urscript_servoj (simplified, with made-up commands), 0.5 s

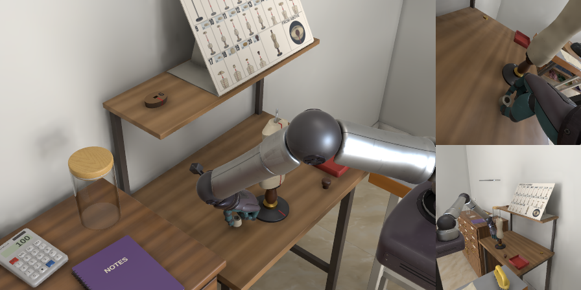R joints -51 69 -31 79 -3 57 138, 533 152 25, 14 -2 -99, -18 -98 0, 11, tips 15 28 124, 16 65 125, 7 44 70, -10 40 62, -21 39 55. Torso joints 664. Base. Camera -146 976 1070, 54 -59 -60, -74 -67 0
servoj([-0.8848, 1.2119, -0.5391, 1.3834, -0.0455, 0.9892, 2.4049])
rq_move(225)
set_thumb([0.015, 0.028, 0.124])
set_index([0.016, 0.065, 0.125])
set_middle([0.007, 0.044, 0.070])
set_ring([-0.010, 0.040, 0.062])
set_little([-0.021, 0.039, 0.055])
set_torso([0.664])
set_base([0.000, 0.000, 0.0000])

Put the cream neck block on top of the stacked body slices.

servoj([-0.9605, 0.9616, -0.5854, 1.5188, -0.1285, 1.0570, 2.3272])
rq_move(255)
set_thumb([0.016, 0.039, 0.121])
set_index([0.017, 0.054, 0.122])
set_middle([0.007, 0.044, 0.065])
set_ring([-0.010, 0.041, 0.057])
set_little([-0.021, 0.040, 0.052])
set_torso([0.665])
